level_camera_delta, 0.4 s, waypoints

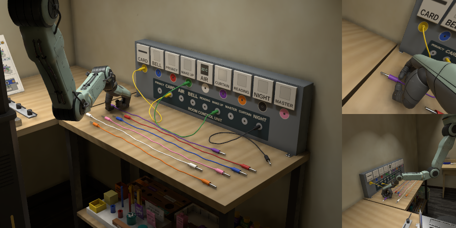R -260 823 1981, -20 96 19, 70 0 72, 5, tips 23 39 128, 24 74 130, 8 52 89, -14 48 80. Camera 1620, 0 39 92, 100 0 0

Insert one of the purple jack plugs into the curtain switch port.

R500501500499501500495t500504500i501496500m500500501r500500500
